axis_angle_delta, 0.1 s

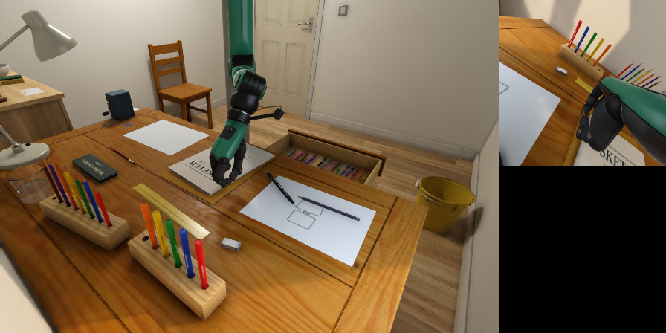R 597 -86 149, -1 -2 -100, 73 -68 0, 0, tips 24 46 133, 27 69 135, 9 55 79. Camera 1203 -103 580, -84 10 -53, 12 99 0

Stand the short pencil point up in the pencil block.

position: 0.0 0.0 0.0; rotation: 0.34 0.90 -0.28 0.1; gripper: 0.1; thumb: 0.2 0.9 -0.4; index: 0.2 -0.9 -0.4; middle: 0.0 0.0 0.0
